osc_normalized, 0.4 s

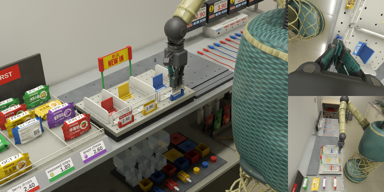R 498 26 78, 0 0 -100, 100 -4 0, 1. Camera -570 1155 975, 64 -57 -52, -68 -73 -4

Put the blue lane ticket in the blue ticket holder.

[0.000, 0.007, -0.055, 0.000, 0.000, -0.001, 1.00]
